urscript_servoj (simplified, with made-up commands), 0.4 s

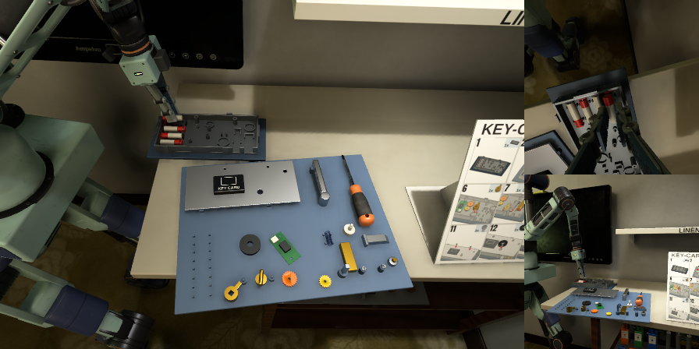R joints -8 48 75 135 -76 59 -54, 192 324 61, 18 3 -98, -16 99 0, 13. Torso joints 309. Base. Camera 506 -229 613, -7 59 -81, 99 16 3
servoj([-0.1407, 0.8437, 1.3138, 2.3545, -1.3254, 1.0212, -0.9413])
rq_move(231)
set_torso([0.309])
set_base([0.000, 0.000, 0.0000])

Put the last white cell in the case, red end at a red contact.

servoj([-0.1497, 0.8542, 1.2902, 2.3475, -1.3438, 1.0145, -0.9388])
rq_move(237)
